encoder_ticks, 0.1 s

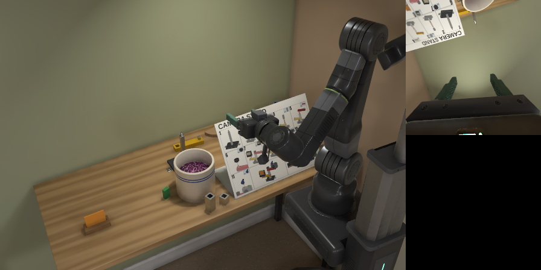R joints -109 5 122 -73 97 -42, 204 284 435, 98 6 -17, -3 99 16, 78. Torso joints 515. Base. Camera -786 801 1191, 75 -29 -60, -39 -92 -5
803,2099,3438,1222,3149,1574,78,515,0,0,2048

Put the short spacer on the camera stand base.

812,2088,3454,1247,3070,1564,47,515,0,0,2048
